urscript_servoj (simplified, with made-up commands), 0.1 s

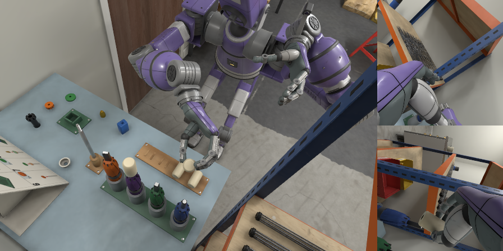R joints 120 11 -54 83 53 -56 -52, 691 102 284, 91 9 -41, -9 100 3, 26, tips 15 27 124, 21 67 125, 4 69 125, -12 63 122. L joints 130 55 -34 144 52 -109 153, 462 179 422, 82 -56 -9, -55 -83 9, 96, tips 15 12 123, 21 -106 124, 4 -106 125, -13 -107 122. Torso joints 258. Camera 934 168 801, -53 -19 -83, -48 87 10
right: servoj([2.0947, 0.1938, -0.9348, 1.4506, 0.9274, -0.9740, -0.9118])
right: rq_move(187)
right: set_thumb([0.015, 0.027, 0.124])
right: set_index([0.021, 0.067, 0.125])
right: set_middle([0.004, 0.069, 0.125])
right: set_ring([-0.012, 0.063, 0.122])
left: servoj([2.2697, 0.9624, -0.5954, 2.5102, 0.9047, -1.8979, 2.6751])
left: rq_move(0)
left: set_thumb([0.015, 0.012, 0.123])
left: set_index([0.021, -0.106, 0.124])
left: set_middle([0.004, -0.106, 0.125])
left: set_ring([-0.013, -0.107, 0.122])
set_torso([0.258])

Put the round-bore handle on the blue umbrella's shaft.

right: servoj([2.0935, 0.1313, -0.9568, 1.3219, 0.8565, -0.7910, -1.0384])
right: rq_move(227)
right: set_thumb([0.015, 0.042, 0.120])
right: set_index([0.021, 0.058, 0.122])
right: set_middle([0.004, 0.064, 0.124])
right: set_ring([-0.012, 0.064, 0.122])
